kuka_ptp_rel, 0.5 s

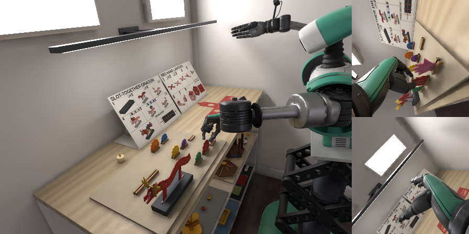R joints 28 112 24 135 -116 58 -23, 469 -229 492, 82 56 -14, 56 -83 -2, 96, tips 15 -12 123, 21 106 124, 4 106 125, -13 107 122, -28 104 102. L joints 101 36 -109 122 31 -114 67, 476 191 74, 10 75 -65, -99 2 -13, 6, tips 15 -32 125, 16 -61 126, 6 -44 74, -10 -40 66, -22 -40 59. Torso joints 226. Base. Camera 155 942 580, 49 -76 -43, -86 -50 -10

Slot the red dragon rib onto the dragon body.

L: PTP_REL {A1 -1.58, A2 -0.24, A3 -0.65, A4 -0.89, A5 -1.11, A6 0.84, A7 0.83}
L: GRIP(0.0)
L: SET_thumb({thumb_x 0.2, thumb_y -7.6, thumb_z 0.1})
L: SET_index({index_x 1.1, index_y 7.5, index_z -0.2})
